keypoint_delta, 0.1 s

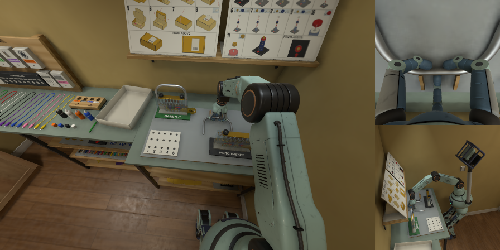R 198 654 544, 0 100 1, -81 0 58, 25, tips 0 -20 133, 18 10 132, -18 10 133. Base. Camera 665, 0 80 60, 100 0 0

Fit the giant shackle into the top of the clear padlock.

R500501500494501504506501496t500503500i496498500m505498500 B500500500
